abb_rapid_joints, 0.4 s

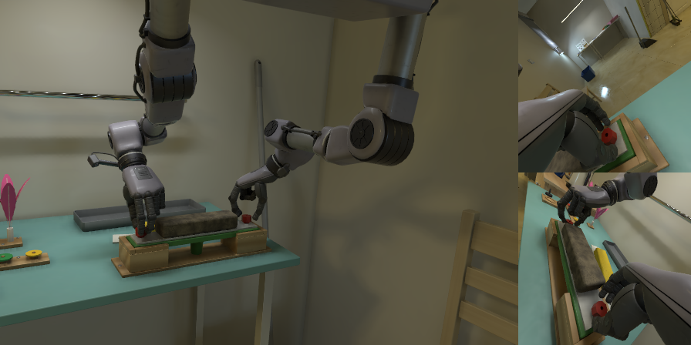R joints -8 -9 97 20 -59 -52, 413 -140 97, 8 1 -100, 75 66 7, 32, tips 15 24 125, 23 71 126, 5 70 125, -11 40 66, -27 37 59. L joints 35 -13 33 2 -108 -166, 417 141 96, -7 -6 -100, 100 7 -7, 32, tips 15 -23 124, 23 -70 125, 5 -70 125, -11 -40 66, -27 -38 59. Torso joints 631. Base. Camera -504 426 431, 82 -53 -20, -53 -84 7
T_ROB_R: MoveAbsJ [-7.8,-9.3,96.7,20.1,-58.7,-52.1], vmax, fine, tool0;
T_ROB_R: g_MoveTo 31.7;
T_ROB_R: Set_thumb [15.1,23.8,124.6];
T_ROB_R: Set_index [22.6,70.5,125.5];
T_ROB_R: Set_middle [5.0,70.5,125.3];
T_ROB_R: Set_ring [-11.3,40.0,65.9];
T_ROB_R: Set_little [-27.0,37.4,59.4];
T_ROB_L: MoveAbsJ [35.0,-12.9,32.8,2.1,-107.9,-165.8], vmax, fine, tool0;
T_ROB_L: g_MoveTo 32.0;
T_ROB_L: Set_thumb [15.4,-22.8,123.9];
T_ROB_L: Set_index [22.5,-69.9,125.2];
T_ROB_L: Set_middle [5.0,-69.8,125.4];
T_ROB_L: Set_ring [-11.3,-40.3,66.0];
T_ROB_L: Set_little [-27.1,-37.8,59.0];
Set_torso [630.9];
Set_base [0.0,0.0,0.0];

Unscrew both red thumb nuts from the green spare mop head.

T_ROB_R: MoveAbsJ [-8.5,-10.6,95.9,16.9,-55.5,-49.5], vmax, fine, tool0;
T_ROB_R: Set_thumb [15.0,23.9,124.6];
T_ROB_R: Set_index [23.0,70.5,125.5];
T_ROB_R: Set_middle [5.0,71.1,125.5];
T_ROB_R: Set_ring [-11.6,40.0,65.3];
T_ROB_R: Set_little [-27.2,37.3,59.5];
T_ROB_L: MoveAbsJ [36.5,-13.6,28.6,-0.3,-106.0,-168.6], vmax, fine, tool0;
T_ROB_L: g_MoveTo 31.9;
T_ROB_L: Set_thumb [15.5,-22.9,123.9];
T_ROB_L: Set_index [23.0,-70.6,125.2];
T_ROB_L: Set_middle [5.0,-70.0,125.5];
T_ROB_L: Set_ring [-11.3,-40.3,66.1];
T_ROB_L: Set_little [-27.2,-38.0,58.6];
